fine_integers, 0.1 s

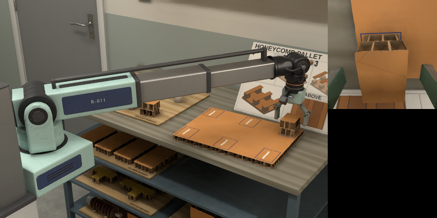R 788 -507 64, 0 0 -100, -8 100 0, 96. Camera -731 -1151 843, 70 58 -41, 63 -78 -2
78825,-50724,6373,1292,-31354,-33,9597

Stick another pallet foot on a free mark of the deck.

78444,-49251,9973,1844,-31411,-6,9596
